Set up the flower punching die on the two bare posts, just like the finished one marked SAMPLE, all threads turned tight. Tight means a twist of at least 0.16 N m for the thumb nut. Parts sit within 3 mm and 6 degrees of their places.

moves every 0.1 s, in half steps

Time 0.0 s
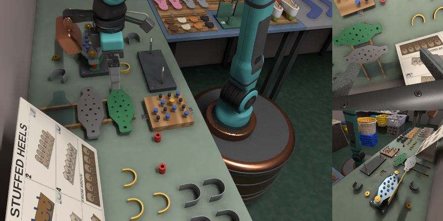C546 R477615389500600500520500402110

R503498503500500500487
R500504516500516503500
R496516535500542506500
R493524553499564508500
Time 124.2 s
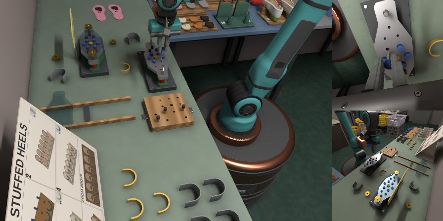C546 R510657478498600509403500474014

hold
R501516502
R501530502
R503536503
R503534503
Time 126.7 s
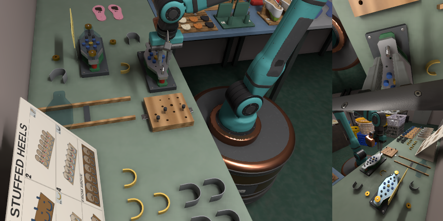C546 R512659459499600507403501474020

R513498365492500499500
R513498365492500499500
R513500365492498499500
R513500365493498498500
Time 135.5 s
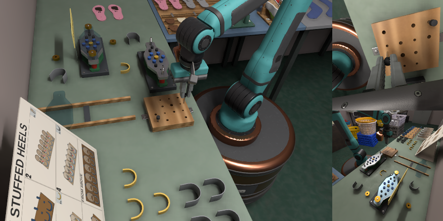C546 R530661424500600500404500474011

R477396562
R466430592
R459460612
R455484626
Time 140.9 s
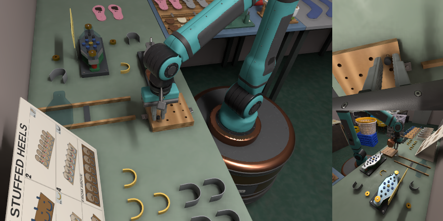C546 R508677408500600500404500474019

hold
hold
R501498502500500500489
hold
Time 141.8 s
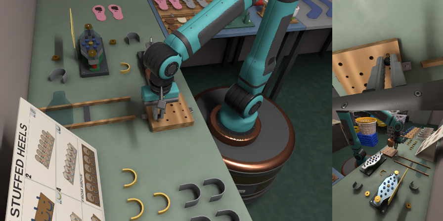C546 R508675408500600500404500474011

R501392504
R502374514
R502380546
R502400580
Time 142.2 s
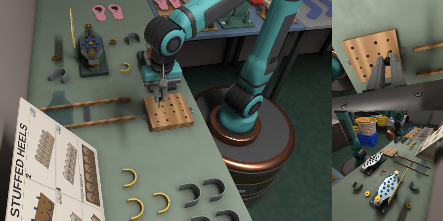C546 R508656412500600500404500474011

R503434614
R503464632
R503486642
R505496646
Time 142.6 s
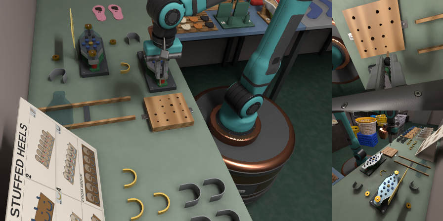C546 R509650433500600499404500473011

R503500648
R504502649
R503508645
R504518636
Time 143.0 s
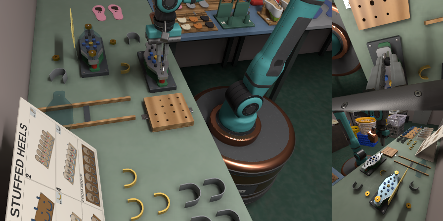C546 R509650457500600499404500473011

R504538602
R504552566
R503546531
hold
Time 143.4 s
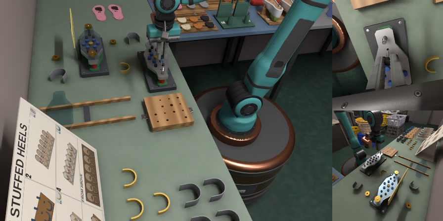C546 R509658467500600500404500474011

R502510506
hold
hold
hold
R501510502
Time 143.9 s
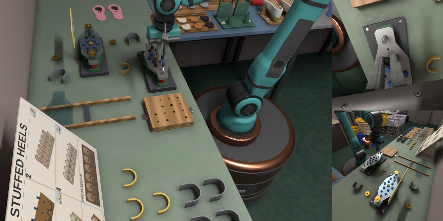C546 R509658468500600500404500474011

R501522502
R501528502
R501528502
R501534502
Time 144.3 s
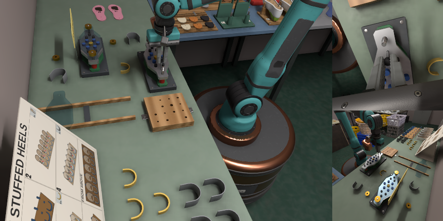C546 R509662468500600500404500474011

R501542502
R501544502
R501540502
R501524502
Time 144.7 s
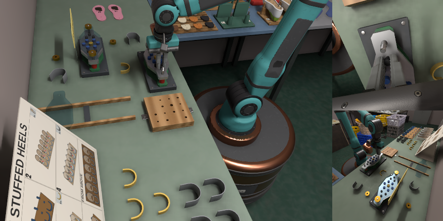C546 R509669468500600500404500474011

hold
hold
R501500502
hold
hold
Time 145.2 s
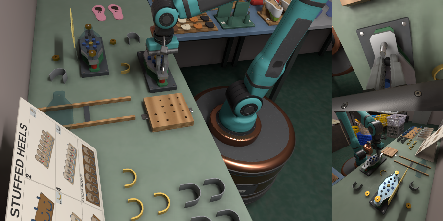C546 R509671468500600500404500474011

R501498502500500500519
hold
hold
hold
R500482500
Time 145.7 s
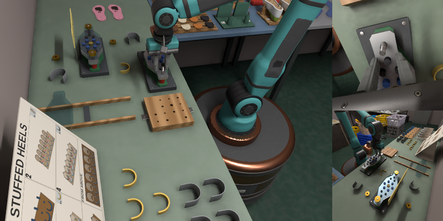C546 R509671468500600500404500474030

R499450498
R481432487
R451432468
R420454447
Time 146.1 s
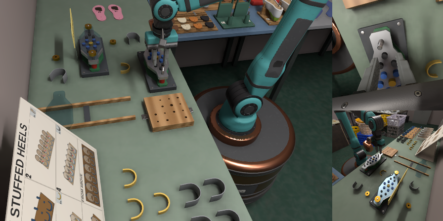C546 R507662466500600500404500474030

R399474434
R389490426
R388496425
R387498423
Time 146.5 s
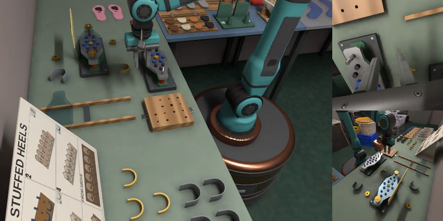C546 R489659455501600500404501473030

R387498423
R387498423
R387498423
R388498422
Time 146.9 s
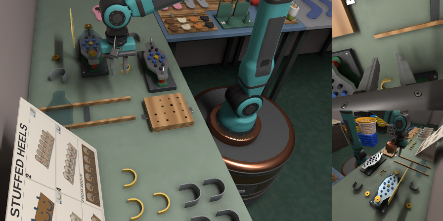C546 R470659442501600500404501474030

R388498422
R388498422
R388498425
R388498425
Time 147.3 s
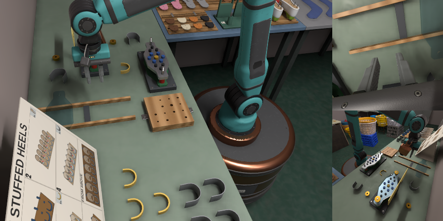C546 R451659430501600500404501473030

R387498423
R388500422
R391504425
R408518436
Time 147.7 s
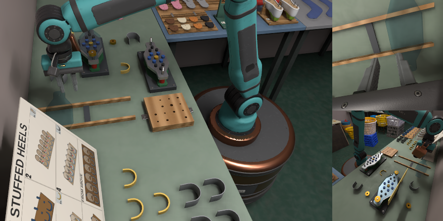C546 R432660417501600500404501473030

R437538457
R466542476
hold
R497512497
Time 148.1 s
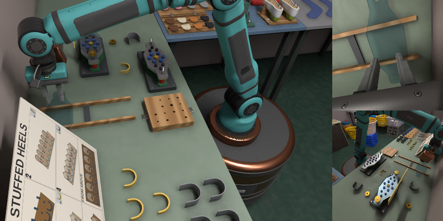C546 R424665412501600500404501474030

hold
hold
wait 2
R503496500
R504494499
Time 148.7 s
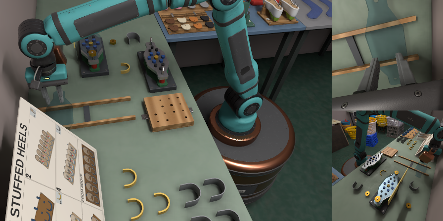C546 R423666412500600500404500474030

hold
hold
hold
hold
R503510500500500500540
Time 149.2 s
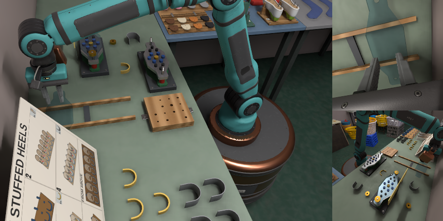C546 R424666411500600500404500474030

R503522500500500500540
R503534500500500500540
R500536500500500500531
R501536502
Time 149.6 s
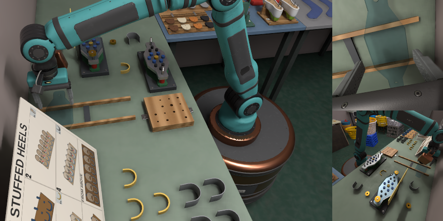C546 R424671411501600500404500474097

R501538502
R503540500
R503542500
R503542500
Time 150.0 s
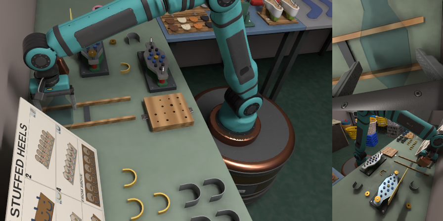C546 R423678412501600500404501474097

R503542500
R503530500
hold
hold
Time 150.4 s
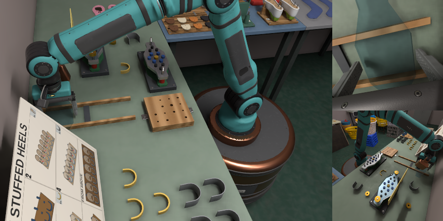C546 R423684412501600500404501474097

hold
hold
R503496500498502501481
hold
hold
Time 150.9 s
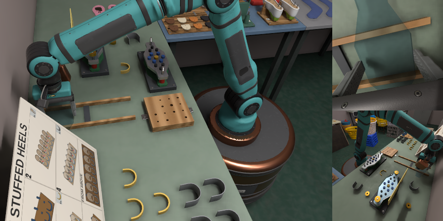C546 R424684412500600499403500474087

hold
R503478500
R504446502
R509408508
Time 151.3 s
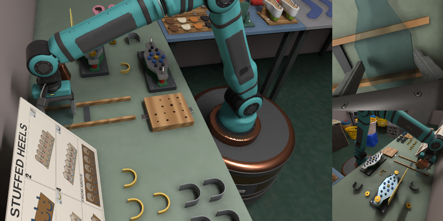C546 R424681412500600499403500474087

R519380516
R536374532
R556382550
R576404567
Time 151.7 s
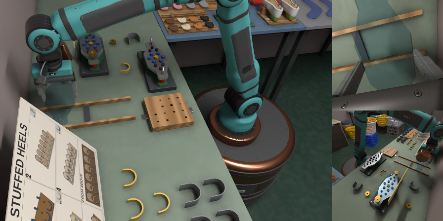C546 R428663416500600499403500474087

R590430581
R599456591
R605476594
R609488596
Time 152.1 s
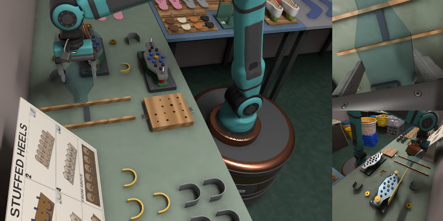C546 R443654430500600499403500474087

R609494596503498500500
R610496598
R609496599
R609496599
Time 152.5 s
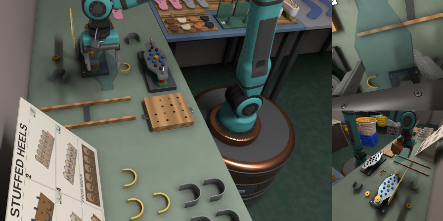C546 R461654446500600499404499474087

R609496599
R609496596
R609496596
R609496596
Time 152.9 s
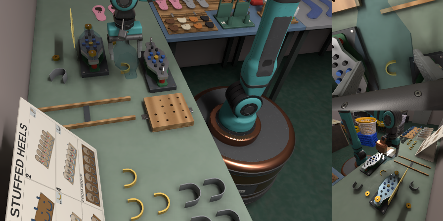C546 R479654462500600499404500474087

R608496597
R608498597
R606500596
R592514582
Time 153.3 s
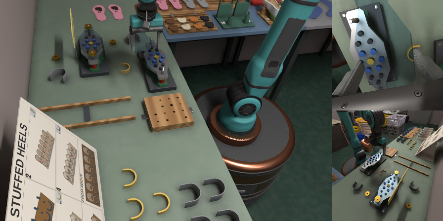C546 R496654477500600499404499473087

R566536559
R539544533
hold
R507512505
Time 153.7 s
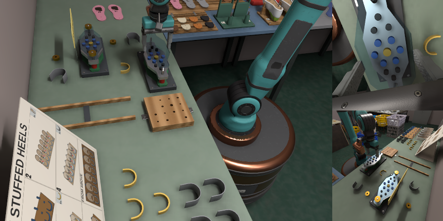C546 R504660485500600500404500474087

hold
hold
R501498502
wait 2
R501498502
R500498503
hold
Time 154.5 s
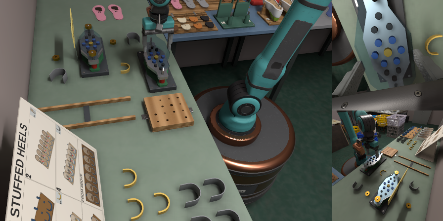C546 R505660485500600500404500474087

R501498502
hold
hold
R503508500
R503518500
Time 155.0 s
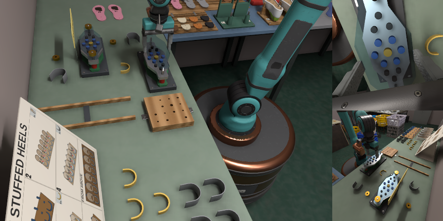C546 R505661485500600500404500474087

R502528499
R500532500
R501532502
R501528502
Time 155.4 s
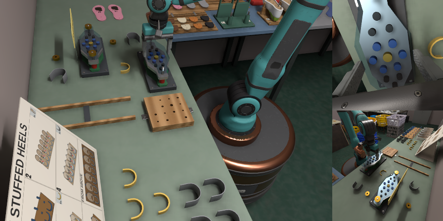C546 R504667485500600500404500474087

R503516500
hold
hold
R501500502
R501500502500500500500
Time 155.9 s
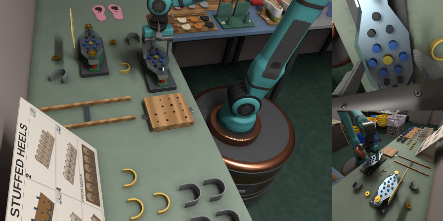C546 R505668485500600500404500474087

hold
R501500502500500500510
hold
hold
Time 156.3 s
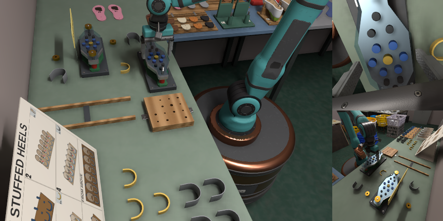C546 R504669485500600499404500474097

hold
R500482503501502502500
R494456508500506500500
R474444525500516500500
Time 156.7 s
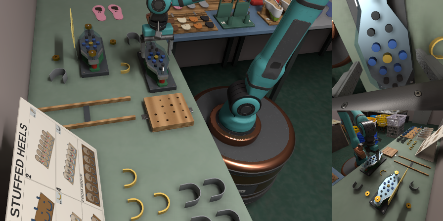C546 R504667485500600500403500475097

R448452550500530500500
R425474570500544500500
R414490581500552500500
R410496585500554500500
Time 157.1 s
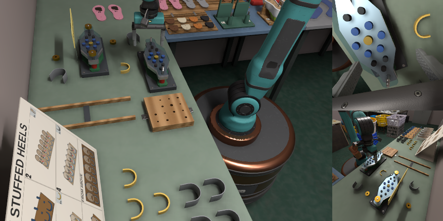C546 R494661495500600499400500495097

R408498587501554502500
R408498587503554500500
R410498585503556500500
R410498585500556500500
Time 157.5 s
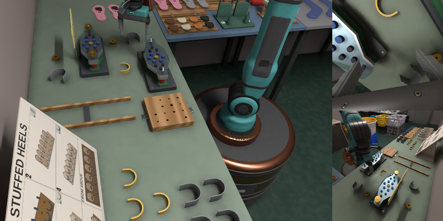C546 R479661509500600500404500526097

R410498585500556500500
R411502587500554500500
R410506585501554502500
R417524579501550502500
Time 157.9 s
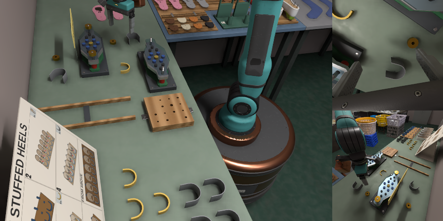C546 R464661523501600499417501555097

R430548568501544502500
R451568550501532502500
R471574530501520502500
R488560513
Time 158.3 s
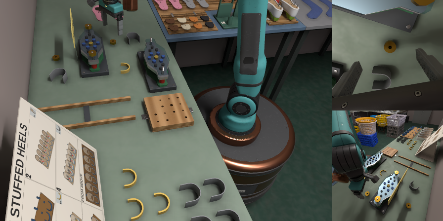C546 R454671532500600499430501571097

hold
R501514502
R503502500500500500500
hold
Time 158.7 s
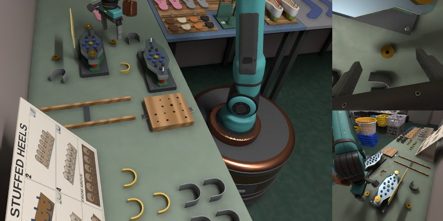C546 R453675533500600500431500572097

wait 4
R502496499
hold
hold
R503512500500500500460
R503528500500500500460
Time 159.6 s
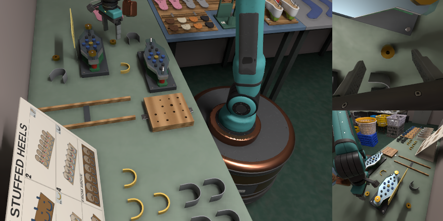C546 R453676533500600500431500572072

R503542500500500500463
R503546500
R503546500
R504544499
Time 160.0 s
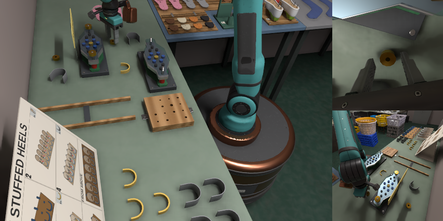C546 R453684533500600500431501572046

R503530500
R503516500
hold
hold
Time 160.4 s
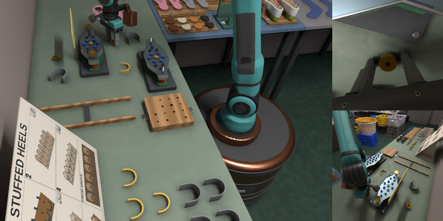C546 R453688533500600500431500572046

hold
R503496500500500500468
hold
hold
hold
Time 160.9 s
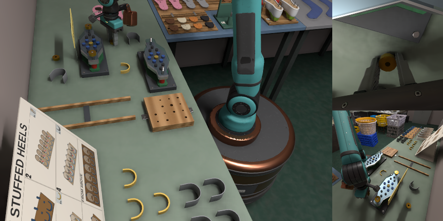C546 R453688533500600500431500572028

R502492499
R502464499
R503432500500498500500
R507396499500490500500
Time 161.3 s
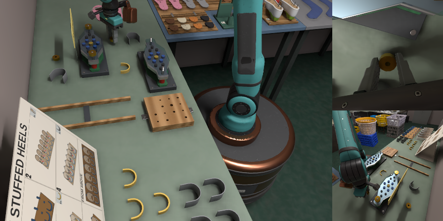C546 R453682533500600500430500572029

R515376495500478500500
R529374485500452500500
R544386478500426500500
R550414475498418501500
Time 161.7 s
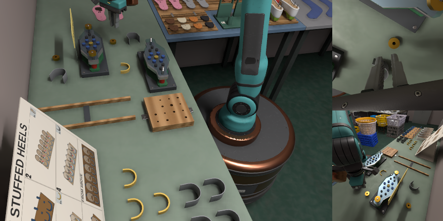C546 R458662531500600500413500549014

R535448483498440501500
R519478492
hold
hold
